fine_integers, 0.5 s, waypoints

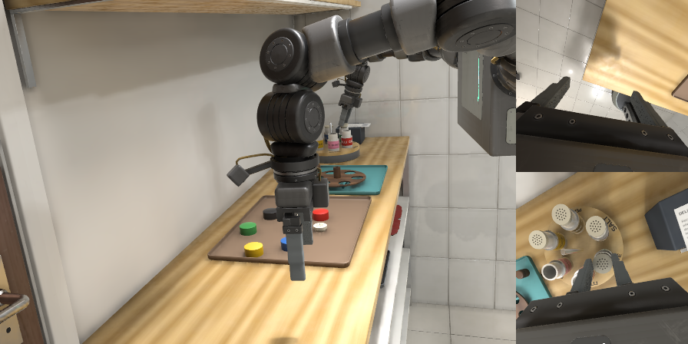R 458 -791 132, 32 -12 -94, -34 -94 0, 34. L 480 540 182, 0 0 -100, 0 -100 0, 110. Base. Camera 382 1220 504, 21 -94 -27, -98 -19 -10
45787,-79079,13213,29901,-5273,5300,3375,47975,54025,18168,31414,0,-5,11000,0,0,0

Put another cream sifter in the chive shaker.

45810,-79099,12321,29904,-5267,5293,0,47983,54049,18149,31414,1,-4,11000,-5,0,-6
